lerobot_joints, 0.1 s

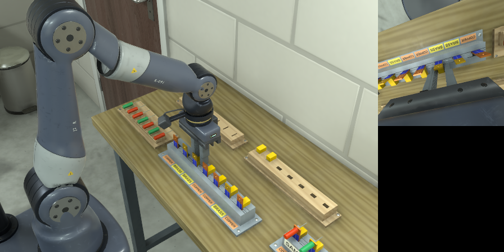R joints 9 19 104 0 56 -4, 412 -54 59, 0 0 -100, 8 100 0, 21. Torso joints 463. Base. Camera -112 -703 827, 47 62 -62, 77 -63 -4
{"j1.pos": 8.7, "j2.pos": 19.1, "j3.pos": 104.3, "j4.pos": -0.1, "j5.pos": 56.3, "j6.pos": -3.9, "grip.pos": 19, "t1.pos": 463.3, "forward.pos": 0.0, "left.pos": 0.0, "turn_left.pos": 0.0}

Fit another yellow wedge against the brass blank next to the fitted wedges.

{"j1.pos": 8.8, "j2.pos": 19.0, "j3.pos": 104.3, "j4.pos": -0.1, "j5.pos": 56.5, "j6.pos": -4.0, "grip.pos": 23, "t1.pos": 463.5, "forward.pos": 0.0, "left.pos": 0.1, "turn_left.pos": 0.0}
